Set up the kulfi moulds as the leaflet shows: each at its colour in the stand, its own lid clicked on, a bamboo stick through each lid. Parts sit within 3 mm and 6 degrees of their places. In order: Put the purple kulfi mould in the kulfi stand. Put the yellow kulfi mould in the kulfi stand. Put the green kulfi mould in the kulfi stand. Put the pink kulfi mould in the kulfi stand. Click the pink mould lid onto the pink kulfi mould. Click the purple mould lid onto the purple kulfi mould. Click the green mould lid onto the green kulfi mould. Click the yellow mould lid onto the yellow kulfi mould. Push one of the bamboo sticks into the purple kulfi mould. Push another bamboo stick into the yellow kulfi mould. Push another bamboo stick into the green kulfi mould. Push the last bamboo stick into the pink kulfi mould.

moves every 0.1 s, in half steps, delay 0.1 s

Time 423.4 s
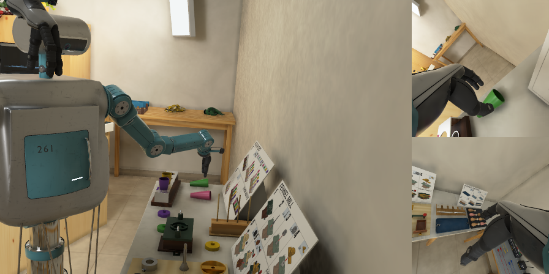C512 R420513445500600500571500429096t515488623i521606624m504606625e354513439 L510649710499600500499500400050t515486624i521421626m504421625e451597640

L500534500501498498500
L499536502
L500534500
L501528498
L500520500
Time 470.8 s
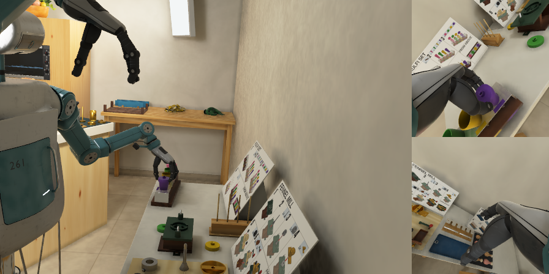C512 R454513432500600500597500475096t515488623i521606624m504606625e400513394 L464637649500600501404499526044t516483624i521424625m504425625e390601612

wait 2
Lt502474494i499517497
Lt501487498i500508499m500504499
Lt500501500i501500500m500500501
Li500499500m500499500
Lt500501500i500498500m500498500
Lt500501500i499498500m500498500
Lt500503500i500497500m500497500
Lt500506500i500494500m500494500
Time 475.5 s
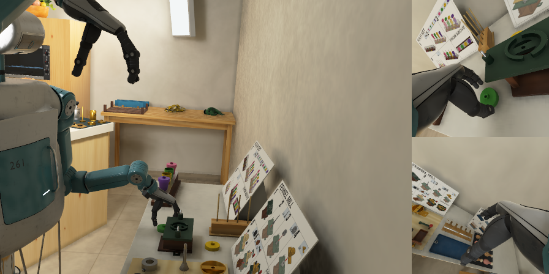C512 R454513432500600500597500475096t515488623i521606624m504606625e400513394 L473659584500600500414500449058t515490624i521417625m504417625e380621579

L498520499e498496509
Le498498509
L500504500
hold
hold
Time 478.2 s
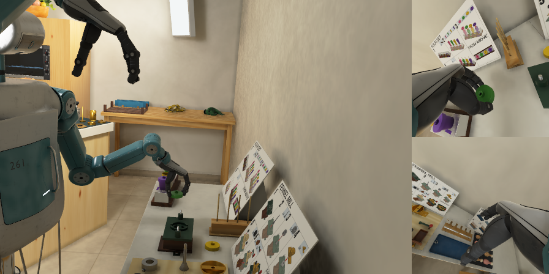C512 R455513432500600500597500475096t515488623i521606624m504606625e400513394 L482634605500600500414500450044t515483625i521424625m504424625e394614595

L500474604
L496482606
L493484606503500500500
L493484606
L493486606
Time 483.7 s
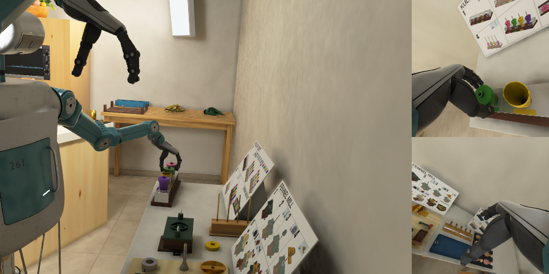C512 R455513432500600500597500475096t515488623i521606624m504606625e400513394 L467637686499600499413499450059t514491624i521417625m504417625e401588620

L500496500
L500486500499500502500
L502468494499502502500
L507446478500506500500
L516434457500512500500
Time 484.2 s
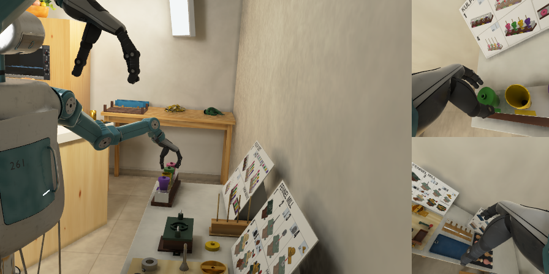C512 R455513432500600500597500475096t515488623i521606624m504606625e400513394 L468633685499600499413498451059t515490624i521417625m504417625e401588621

L525436433500520500500
L534442415498524499500
L537450407498526499500
L540458404497528500500
L540468400497530500500
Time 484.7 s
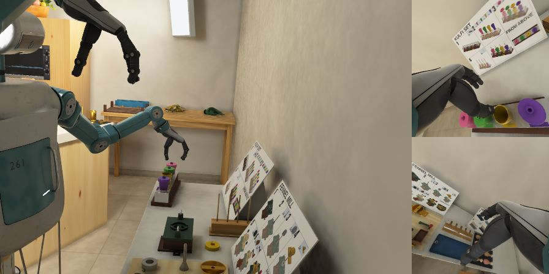C512 R454513432500600500597500475096t515488623i521606624m504606625e400513394 L476616663499600499404499471059t515490624i521417625m504417625e398591619

L541478395498532499500
L543490394498532499500
L543498394497530500500
L541502395497530500500
L541502395498532499500
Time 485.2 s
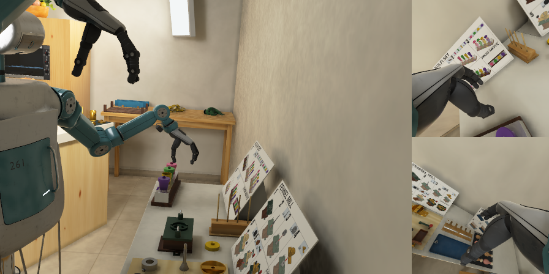C512 R455513432500600500597500475096t515488623i521606624m504606625e400513394 L487613635499600499400499499059t515490624i521417625m504417625e402594616

L541504395498532499500
L541504395498530499500
L541502395498530499500
L541502395498530499500
L541504395498530499500
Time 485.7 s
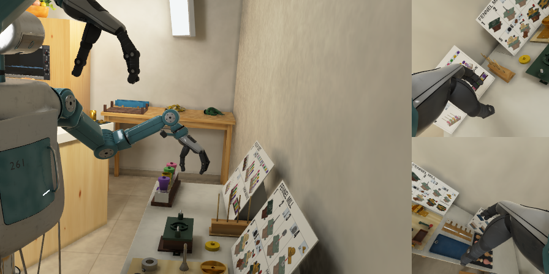C512 R455513432500600500597500475096t515488623i521606624m504606625e400513394 L497614607499600499404499526059t515490624i521417625m504417625e410594613

L543508396500530500500
L542518398498530499500
L539530401498528499500
L535546406498528499500
L534560415498526499500
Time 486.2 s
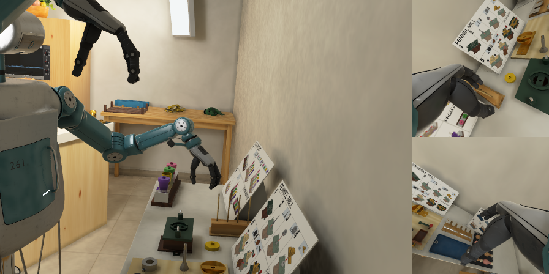C512 R455513432500600500597500475096t515488623i521606624m504606625e400513394 L508620581499600500414499551059t515490624i521417625m504417625e422596603

L529574424498522499500
L527582430500520500500
L525586433501518498500
L524582440500516497500
L519570449498514499500
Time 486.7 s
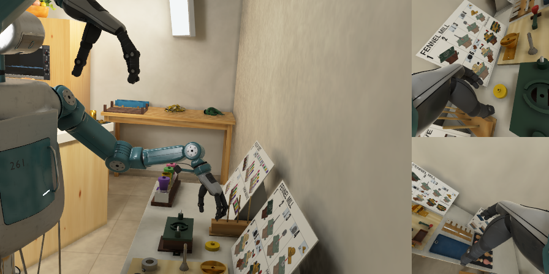C512 R455513432500600500597500475096t515488623i521606624m504606625e400513394 L514639564499600500424499565059t515490624i521417625m504417625e428600593

L515552461500512500500
L511536473501508498500
L505522484501504498500
L503510492
hold
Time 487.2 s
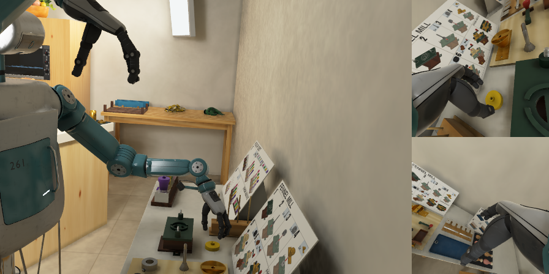C512 R454513432500600500597500475096t515488623i521606624m504606625e400513394 L518650555500600500429500571059t515490624i521417625m504417625e432601584

hold
hold
L499500502
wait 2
L500510500
L500522500
L501530498
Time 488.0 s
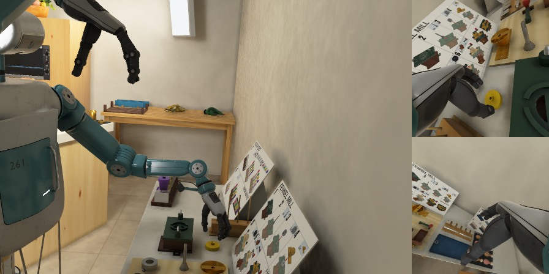C512 R454513432500600500597500475096t515488623i521606624m504606625e400513394 L517652556500600500429500570059t515490624i521417625m504417625e432601584

L500534500500502500500
L500534500
L498534499
L501528498
L500522500
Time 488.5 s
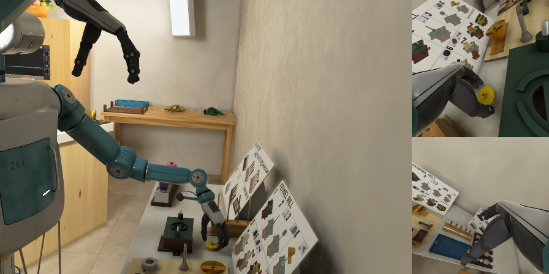C512 R454513432500600500597500475096t515488623i521606624m504606625e400513394 L518661556499600500430500571059t515490624i521417625m504417625e433602580

hold
L500504500
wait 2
Lt500496500i500503500m500503500
Lt500494500i500505500m500505500
Lt500494500i500505500
Lt500495500i500505500m500505500
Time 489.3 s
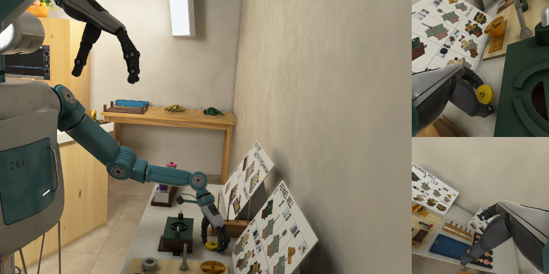C512 R454513432500600500597500475096t515488623i521606624m504606625e400513394 L518662556500600500430500571052t515486624i521420625m504420625e433602580

Lt500496500i500505500m500505500
Lt500501500i500505500m500505500
Lt500496500i500503500m500501500
Lt501485498i500508499m500503499
Lt502474494i499513497m500505498
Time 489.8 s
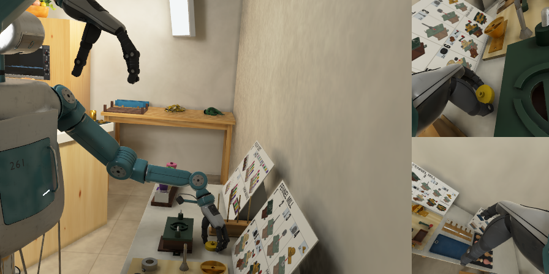C512 R454513432500600500597500475096t515488623i521606624m504606625e400513394 L518662556500600500430500571047t515486625i521423626m504424625e433602580

Lt502473494i499515497m500507498
L500500500t502473493i499518496m500510497
L500488500t502475494m500511498
L499470502
L494444511500496500500
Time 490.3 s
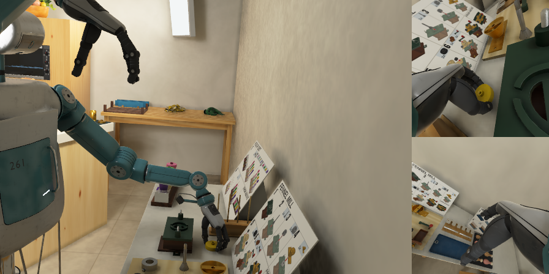C512 R455513432500600500597500475096t515488623i521606624m504606625e400513394 L518661556500600500430500571044t516482624i521423625m504424625e432602581

L489424524500492500500
L482412539498490499500
L476408550500488500500
L475406554500486500500e476490547
L475406554500484500500
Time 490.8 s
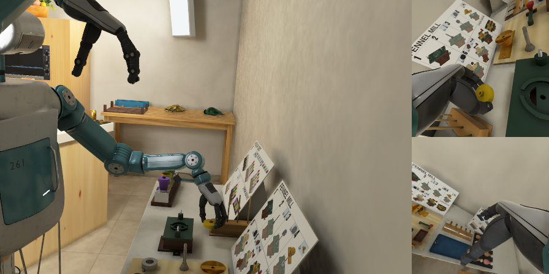C512 R455513432500600500597500475096t515488623i521606624m504606625e400513394 L513639565500600500424500565044t516482624i521423625m503424625e426601594

L472412559499484502500
L468420567499482502500
L464434579499480502500
L459450588500476500500t501474493
L455468594502474501500
